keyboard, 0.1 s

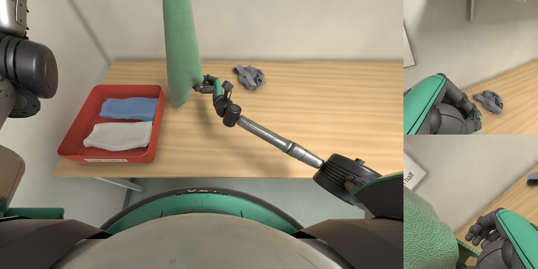R -18 387 469, -87 15 47, 48 1 88, 36, tips 15 21 124, 21 71 125, 4 72 126, -13 73 122, -28 78 110. L -62 30 473, 63 76 -16, -25 1 -97, 0, tips 15 -36 126, 21 -50 125, 4 -50 127, -12 -47 122, -28 -49 109. Base. Head 0 57. Camera 1354, 0 87 49, 100 0 0

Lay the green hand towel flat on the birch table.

R> x8 thumb 0 1 0 index 0 -2 0 middle 0 -2 0 ring 0 -2 0 little 0 -2 0
